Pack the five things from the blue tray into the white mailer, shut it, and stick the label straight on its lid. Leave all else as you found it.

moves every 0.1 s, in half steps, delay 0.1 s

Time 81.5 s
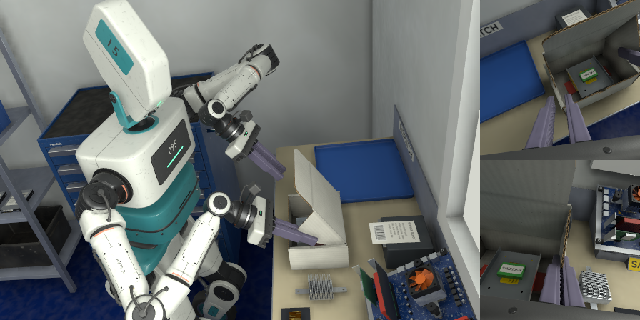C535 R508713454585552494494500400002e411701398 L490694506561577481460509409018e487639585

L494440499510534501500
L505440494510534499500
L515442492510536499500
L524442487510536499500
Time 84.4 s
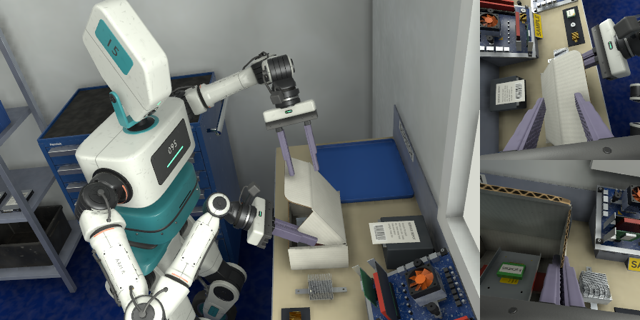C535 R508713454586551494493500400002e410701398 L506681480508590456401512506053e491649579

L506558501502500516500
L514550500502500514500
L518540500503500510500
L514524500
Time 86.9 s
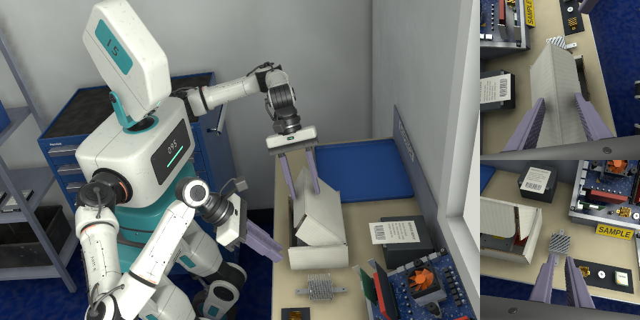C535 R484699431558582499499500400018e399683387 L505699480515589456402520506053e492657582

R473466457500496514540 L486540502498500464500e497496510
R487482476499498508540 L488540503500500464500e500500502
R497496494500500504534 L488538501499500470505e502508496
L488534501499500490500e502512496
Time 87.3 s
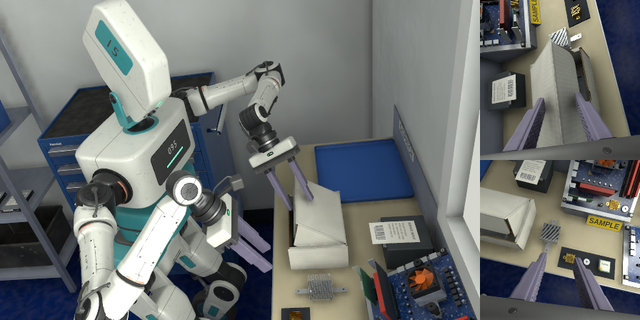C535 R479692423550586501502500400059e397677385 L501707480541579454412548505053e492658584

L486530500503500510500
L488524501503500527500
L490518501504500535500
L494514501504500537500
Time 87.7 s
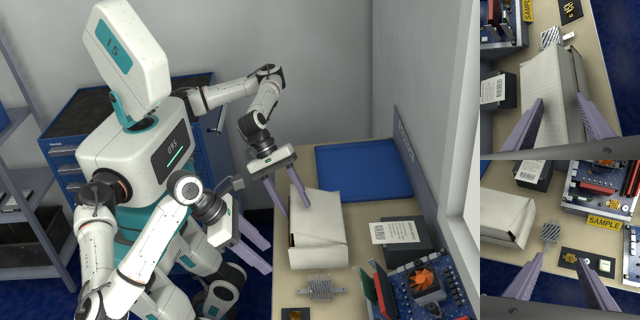C535 R479693424550587501502500400060e397677385 L499711481531584455408538506058e492659584

L494514501504500539500
L494516499502500538500
L496518500502500534500
L498520500503500527500
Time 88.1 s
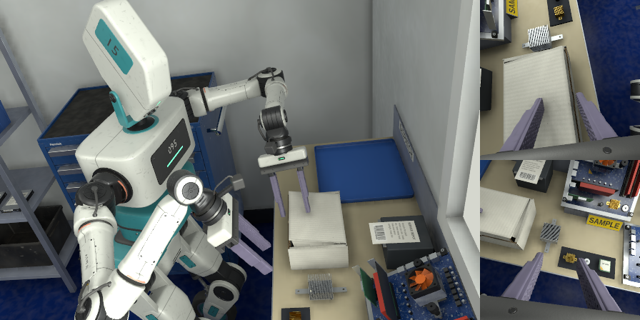C535 R479693424550587501502500400060e397677385 L498714481507590457401511506058e492663585

L498522500502500516500
L500516500501500508500
hold
hold
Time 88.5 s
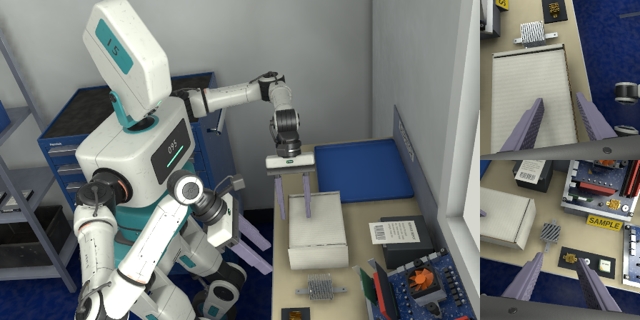C535 R479692424550587501502500400060e397677385 L497717481497591458400500507058e492666583

L508480497501498494500
L519462492503498488466
L536464484506496479500
L549480477509494471500
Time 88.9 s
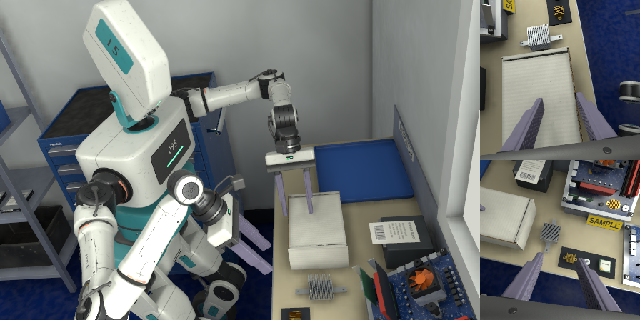C535 R479693424550587501502500400060e397677385 L500712480503591459400506506058e492663582

L555486476511494469500
L555486478512494467500
L555486478510492467500
L555486478510492467500
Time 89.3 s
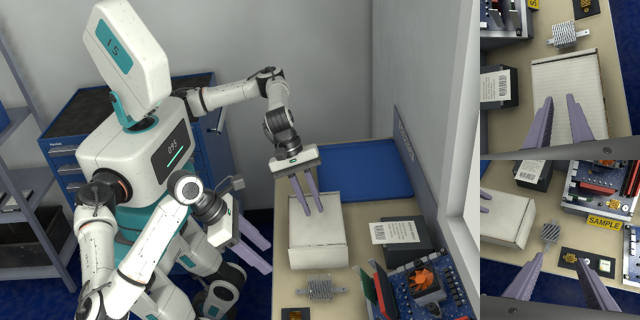C535 R479693424550587501502500400060e397677385 L513708474530590469405532502024e492655570

L555486476510494467500
L555488476510494467500
L553492478510494465500e487478450
L551498477510494467500
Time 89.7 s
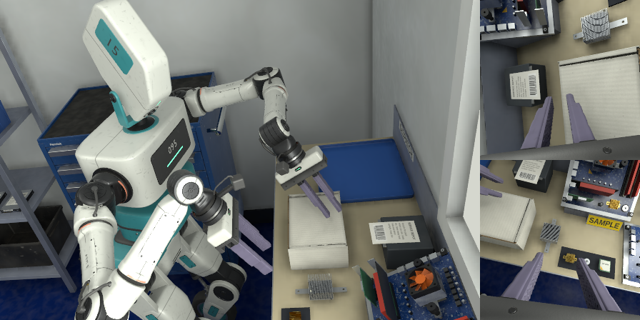C535 R479693424550587501502500400060e397677385 L525706469553582478416554501024e490651559

L549506477510494467500
L545516479510494467500
L540526480510494467500
L536532480510494467500
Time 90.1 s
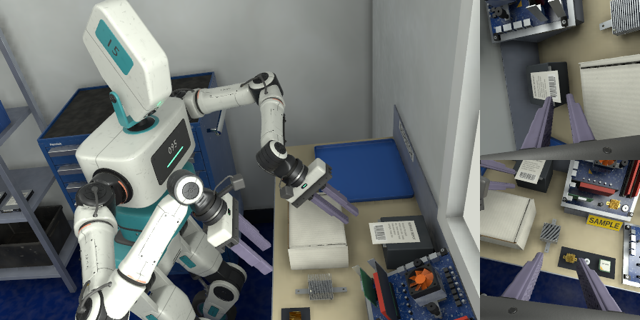C535 R479692424550587501502500400060e397678385 L535709464572568487432573503024e487652548

L532532481509494471500
L526526485507496477500
L515514492504498486500
L504506498501500494500
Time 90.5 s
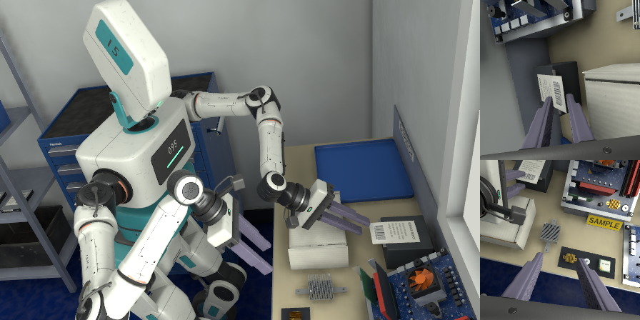C535 R479693424550587501502500400060e397678385 L541714461583555492445583505024e484656539

hold
hold
hold
hold
L512508497
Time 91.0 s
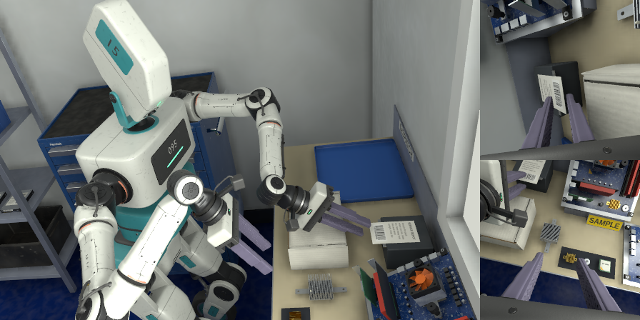C535 R479693424550587501502500400060e397678385 L541715461584554492446584505024e484657539

L527518497
L532522498
L528518497
L523498496
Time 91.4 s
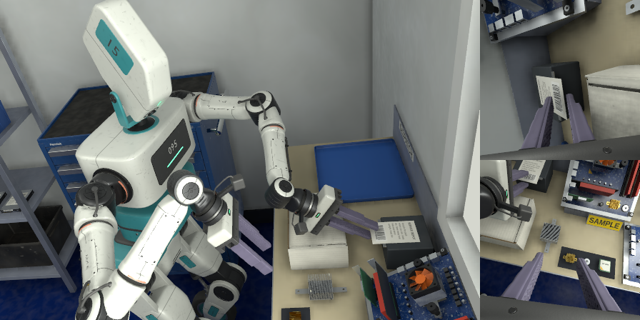C535 R479693424550587501502500400060e397678385 L547718460584554492446584505024e484660537

L514482498
L506482499
hold
hold
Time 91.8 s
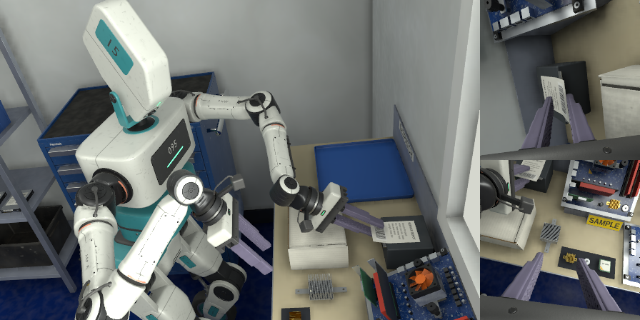C535 R479693424550587501502500400060e397678385 L549716460584554492446584505024e484659538

L500500500500500500476
hold
hold
hold
hold
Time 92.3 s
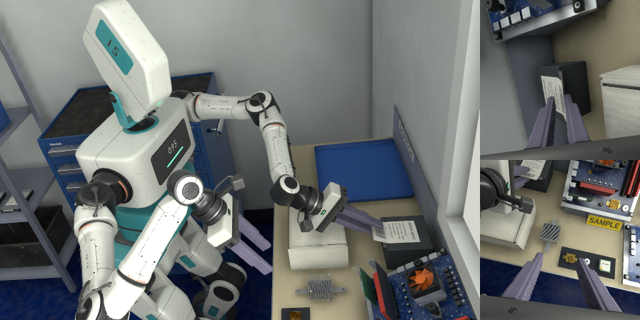C535 R479693424550587501502500400060e397678385 L549716460584554492446584505006e484659538

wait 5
L502500500
hold
hold
L502480500499500492500
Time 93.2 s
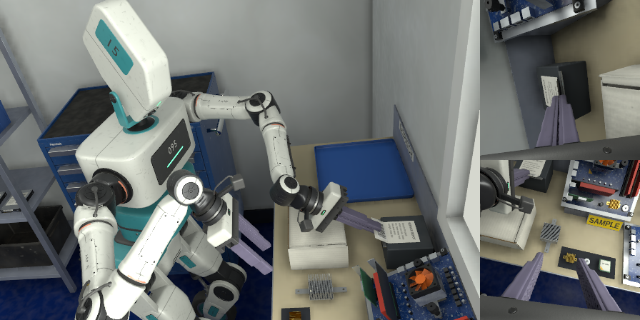C535 R479693424550587501502500400060e397678385 L549716460583554492446584505000e484659538

L500458500500500484500
L494444501499500488500
L484438502499500494500
L474440513
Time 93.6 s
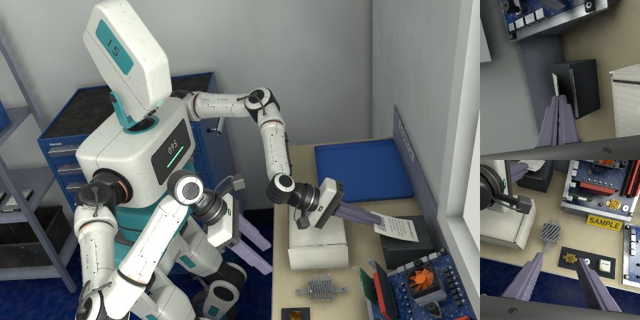C535 R479693424550587501502500400060e397678385 L549708460587548492452588505000e484656538

L461450526
L447468542502498502500
L436484555
L427496558500498502500
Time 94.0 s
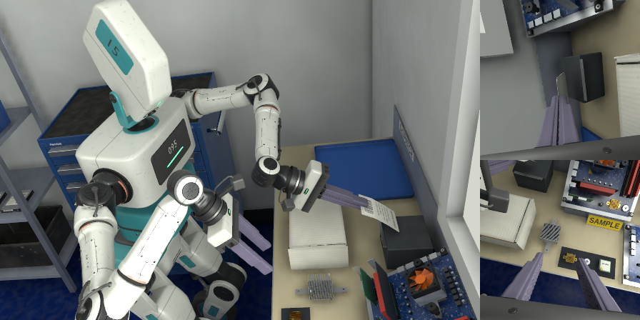C535 R479693424550587501502500400060e397678385 L540697466588547492453588504000e485648544

L421502556500496504500
L417506541501496506500
L415508527503498508500
L428508514
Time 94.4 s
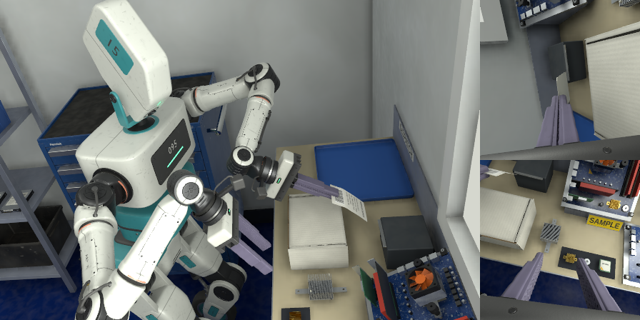C535 R479693424550587501502500400060e397678385 L523697477587549493451587503000e486643551

L449506506502498504500
L473504503
hold
L500502500500500502500
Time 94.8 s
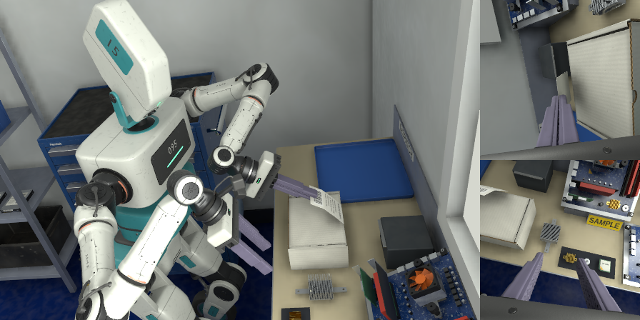C535 R479693424550587501502500400060e397678385 L512698479585552493448585504000e485643549

hold
L498504500
L484516500500500502500
L472530503e492494483
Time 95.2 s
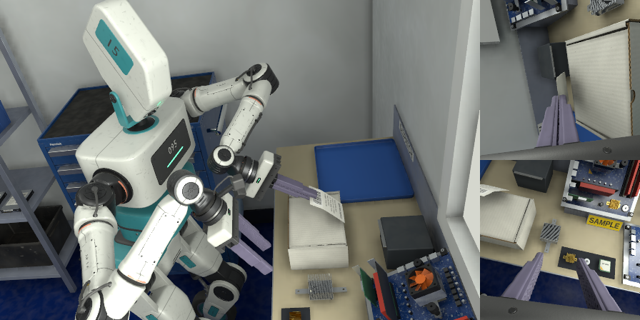C535 R479693424550587501502500400060e397678385 L511699479585553493447585504000e485644549

L468536502502500502500e488486481
L472536503e490496479
L478536502
L482534502
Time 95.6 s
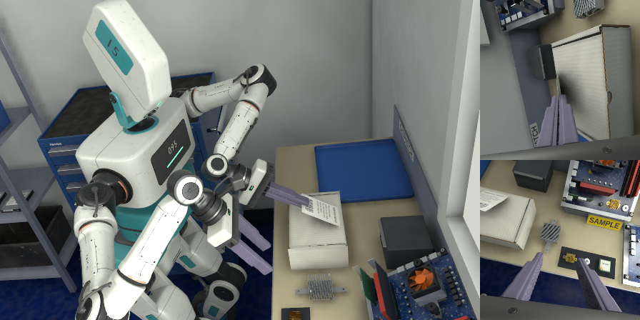C535 R479693424550587501502500400060e397678385 L505705479584554493446584504000e483642545

L486532500
L492528501500502500513
L496516502
hold
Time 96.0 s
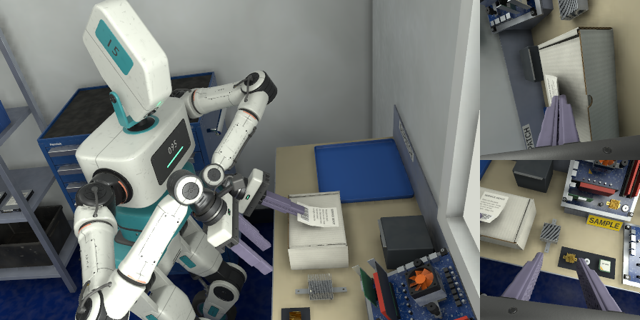C535 R479693424550587501502500400060e397678385 L502713480584554493446584505000e483646542

hold
hold
L500500500
hold
